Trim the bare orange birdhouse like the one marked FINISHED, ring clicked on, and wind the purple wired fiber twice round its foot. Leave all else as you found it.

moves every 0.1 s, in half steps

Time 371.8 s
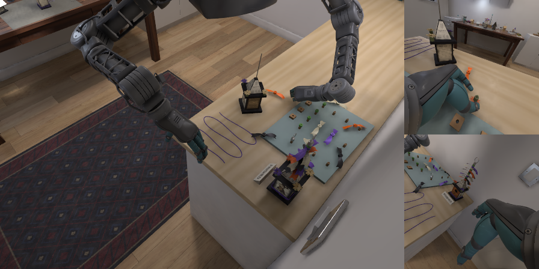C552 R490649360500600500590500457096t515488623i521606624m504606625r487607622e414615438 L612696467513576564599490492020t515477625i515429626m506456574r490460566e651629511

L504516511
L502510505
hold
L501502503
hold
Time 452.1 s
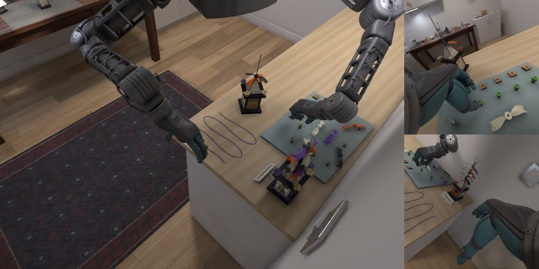C552 R490649360500600500590500457096t515488623i521606624m504606625r487607622e414614438 L601684418518597518570500429027t515474624i524432625m506432626r490460566e645598456

L501508494
L500502500
L500500500498500499500
L500500500
hold
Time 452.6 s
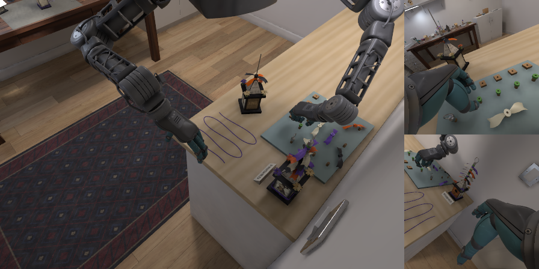C552 R490649360500600500590500457096t515488623i521606624m504606625r487607622e414614438 L601685417519597518571499430027t515474624i524432625m506432626r490460566e644598455

hold
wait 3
L503508503
L505518504499500502500
L507530508
L507536508499500502500
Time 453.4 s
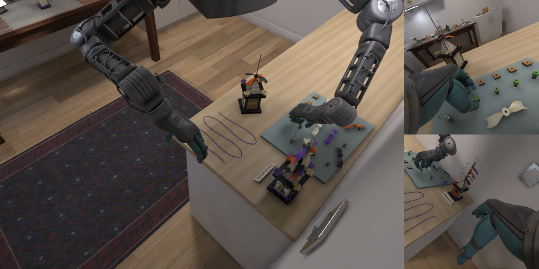C552 R490649360500600500590500457096t515488623i521606624m504606625r487607622e414614438 L602690418518597518571500430027t515474624i524432625m506432626r490460566e644600456

L506532507499500502500
L503520503
L500508500
hold
hold
hold
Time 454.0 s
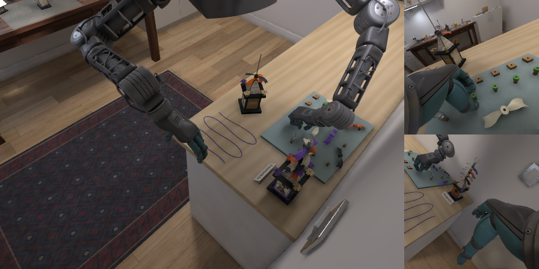C552 R490649360500600500590500457096t515488623i521606624m504606625r487607622e414614438 L602694419517597517571500430027t515474624i524432625m506432626r490460566e643602457

Lt500495500i500505500m500505500
hold
Lt500495500i500505500m500505500
Lt500496500i500505500m500506500
Lt500496500i500505500m500505500
